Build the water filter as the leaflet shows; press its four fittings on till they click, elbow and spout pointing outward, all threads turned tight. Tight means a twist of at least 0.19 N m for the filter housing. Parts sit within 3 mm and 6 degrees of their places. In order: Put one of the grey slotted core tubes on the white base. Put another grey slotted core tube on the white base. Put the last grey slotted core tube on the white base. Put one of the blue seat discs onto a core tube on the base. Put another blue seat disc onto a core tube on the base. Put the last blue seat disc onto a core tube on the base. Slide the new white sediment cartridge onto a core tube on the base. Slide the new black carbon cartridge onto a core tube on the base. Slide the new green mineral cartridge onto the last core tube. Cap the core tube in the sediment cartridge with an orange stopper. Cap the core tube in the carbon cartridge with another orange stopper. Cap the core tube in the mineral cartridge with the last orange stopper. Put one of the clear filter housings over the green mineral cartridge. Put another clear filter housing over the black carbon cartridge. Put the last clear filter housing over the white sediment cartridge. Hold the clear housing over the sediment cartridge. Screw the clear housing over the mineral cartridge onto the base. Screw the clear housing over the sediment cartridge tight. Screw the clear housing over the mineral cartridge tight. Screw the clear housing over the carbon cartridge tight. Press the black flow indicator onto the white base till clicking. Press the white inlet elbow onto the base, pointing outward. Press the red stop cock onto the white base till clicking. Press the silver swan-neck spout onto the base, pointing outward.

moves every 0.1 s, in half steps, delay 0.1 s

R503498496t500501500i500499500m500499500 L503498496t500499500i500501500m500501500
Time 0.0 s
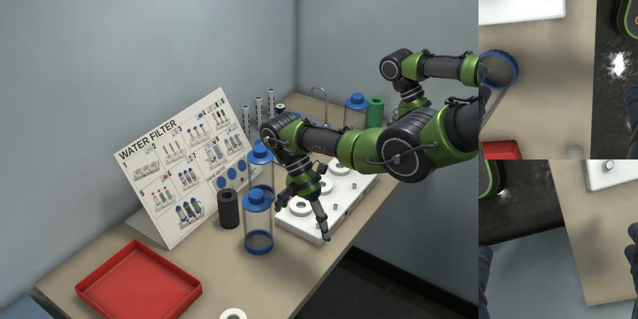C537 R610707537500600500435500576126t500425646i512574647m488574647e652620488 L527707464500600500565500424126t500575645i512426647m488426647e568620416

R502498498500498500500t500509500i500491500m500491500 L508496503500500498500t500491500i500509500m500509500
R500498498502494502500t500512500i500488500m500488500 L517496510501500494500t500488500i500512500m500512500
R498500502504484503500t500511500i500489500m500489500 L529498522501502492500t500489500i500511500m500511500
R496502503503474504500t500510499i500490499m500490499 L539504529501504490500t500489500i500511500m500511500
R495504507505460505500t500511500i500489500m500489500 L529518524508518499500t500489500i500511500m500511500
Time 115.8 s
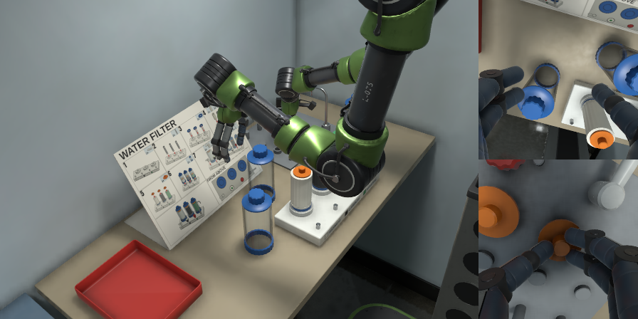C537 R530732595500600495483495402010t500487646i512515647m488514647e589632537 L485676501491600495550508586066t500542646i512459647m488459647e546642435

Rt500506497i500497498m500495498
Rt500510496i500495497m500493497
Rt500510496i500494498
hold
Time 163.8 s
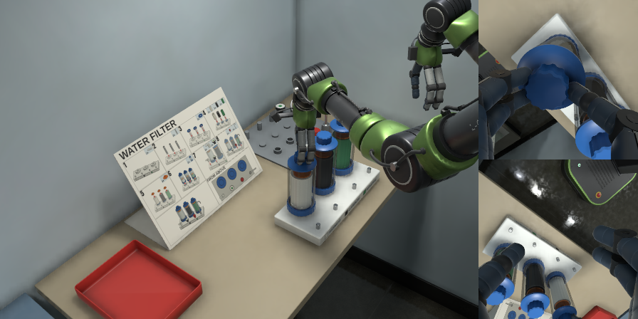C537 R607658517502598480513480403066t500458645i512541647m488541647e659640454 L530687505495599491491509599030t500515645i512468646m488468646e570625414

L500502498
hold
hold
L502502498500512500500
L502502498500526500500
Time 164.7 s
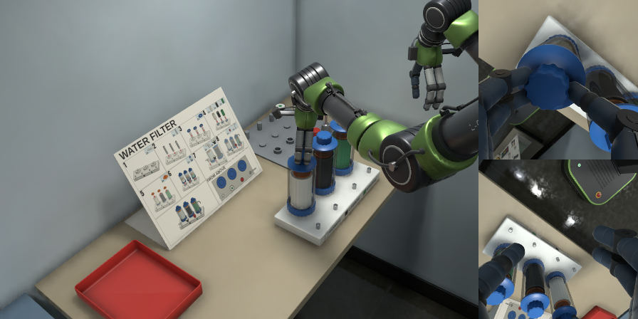C537 R607658517502598480513480403066t500458645i512541647m488541647e659640454 L531687505492599492520509598030t500515645i512468646m488468646e569624414

L509502489500626500500
L510502487500628498500t500474487i500528491m500528491
L508502487500630498500
L506502487500630498500
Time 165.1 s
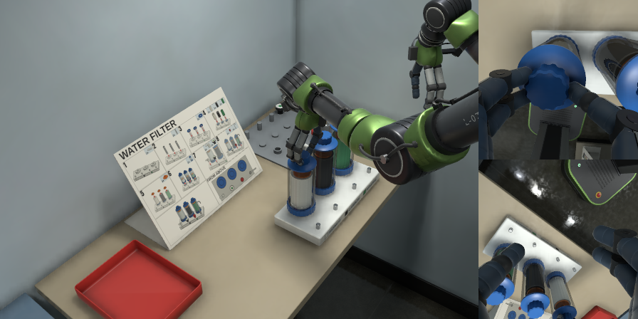C537 R607658517502598480513480403066t500458645i512541647m488541647e659640454 L532687504489599499575509565030t500515645i512468646m488468646e565622416

L504502484500630498500
L500502484498628498500
L500502486498626500500
L498502486498618500500
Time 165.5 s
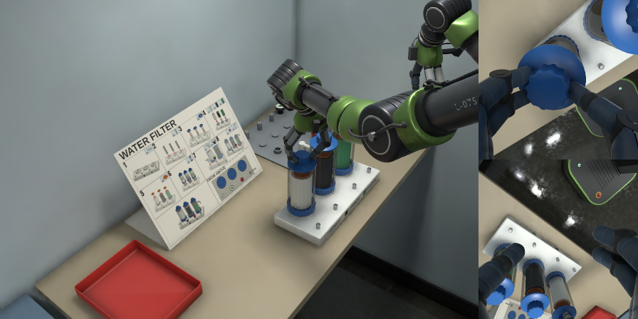C537 R607658517502598480513480403066t500458645i512541647m488541647e659640454 L533687502491599506600509503030t500515645i512468646m488469646e561614423

L498502488500596500500
L499502490500570500500
L499502492500542500500
L501502494
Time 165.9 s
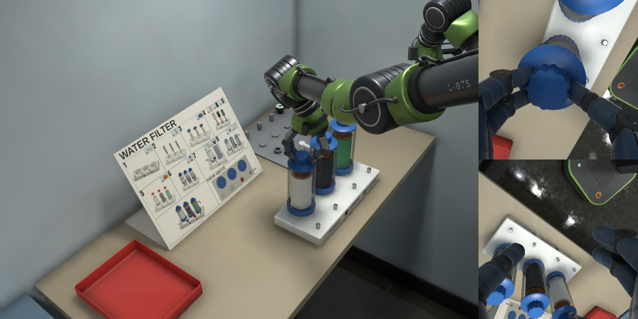C537 R607658517502598480513480403066t500458645i512541647m488541647e659640454 L532687501495599510589509455030t500516645i512468646m488469646e558605430

L501502496498510500500
hold
L503502496
hold
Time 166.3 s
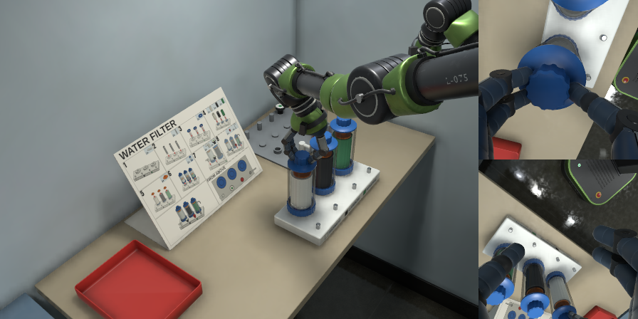C537 R607658517502598480513480403066t500458645i512541647m488541647e659640454 L532687501496599509586508450030t500516645i512468646m488469646e557602432

R498500500500502500500 Lt500480491i500521494m500521494
R489504507500510500500 Lt500493498i500508499m500507499
R476510515500522500500 L503500496t500501500i500499500m500499500
R447524533500544500500 Lt500502500i500498500m500498500
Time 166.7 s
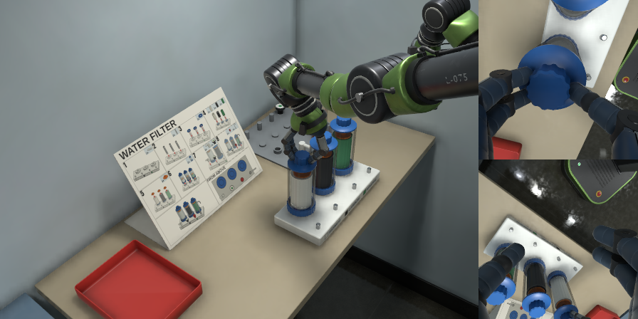C537 R606658518502598480510480403066t500458645i512541647m488541647e659640454 L532687501496599509586508450031t500517645i512468646m488468646e557601432

R419536552498566500500 L503496496t500503500i500497500m500497500
R390548570498588500500 L503484496t500504500i500496500m500496500
R372556582500604500500 L503472496t500522500i500488500m500488500
R366558587502612498500 L502464498500494500500t500524500i500487500m500486500
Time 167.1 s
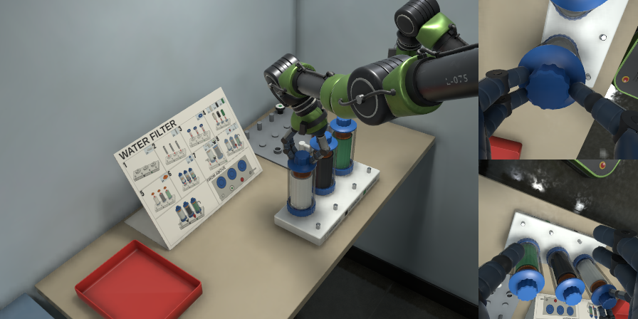C537 R594664526495598479476478406066t500458645i512541647m488541647e651637461 L532686501496600509586508449040t500521645i512464646m488464647e557602432

R368556586502612498500 L506464501498484500500t500518500i500492500m500491500
R383548573502602498500 L511470509494460501500i500499500m500499500
R401540562504586499500 L514476520490436503500i500504500m500504500
R430528543504564501500 L517478524485408504500i500505500m500505500
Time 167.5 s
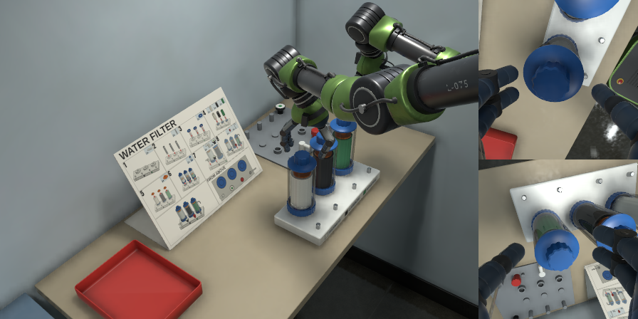C537 R573673539485598485428479434066t500458645i512541647m488541647e634625476 L533682502494600507591508460071t500542645i512454647m488454647e558605430

R454518528504544501500 L515478526485388508500m500504500
R476508515 L508478515489376509500
R489502505502512500500 L499480504494370511500
L491482491498368512500
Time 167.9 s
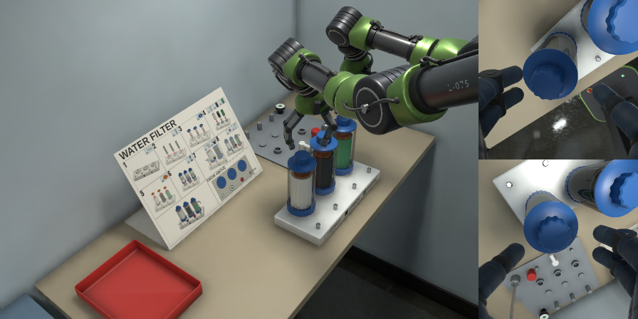C537 R565677545483598490414480453066t500458645i512541647m488541647e624615483 L534679507489599494598511516067t500542645i512458647m488459647e560606430

L486486484500368512500
L484490482499372510500
L488494486497378508500
L489498491497394506500
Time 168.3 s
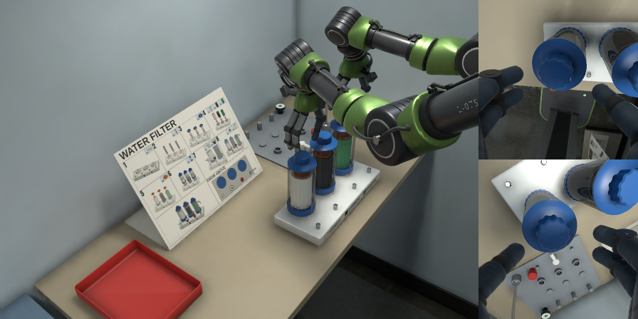C537 R565677545483598491413480454066t500458645i512541647m488541647e624614483 L532677504490598485564518575067t500542645i512459647m488459647e564616422

L493500493497412506500
L495500493499436504500
L499500494500456502500
L501500494500474502500
